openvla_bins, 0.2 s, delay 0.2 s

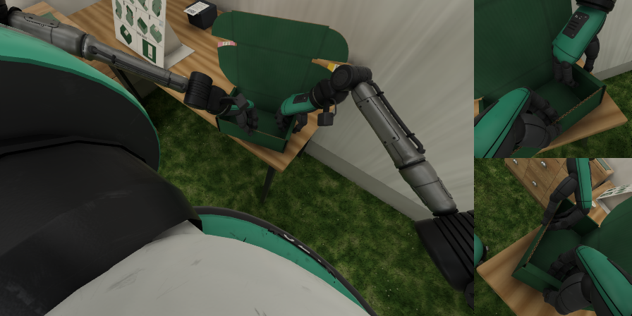R 169 -92 572, 15 49 86, -88 -33 34, 18, tips 15 33 123, 21 66 125, 4 67 125, -12 67 121, -28 63 109. L 42 -84 565, 28 66 69, -59 69 -42, 0, tips 18 -42 124, 21 -55 125, 4 -52 124, -12 -50 121, -28 -52 110. Base. Head 35 59. Camera 1309, -5 -45 -89

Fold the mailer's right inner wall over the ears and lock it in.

128 128 127 128 128 128 6 129 130 126 128 127 127 129 127 127 128 127 128 128 128 128 128 128 128 128 128 128 0 128 128 128 128 128 128 128 128 128 128 128 128 128 128 128 128 128 128 128 128
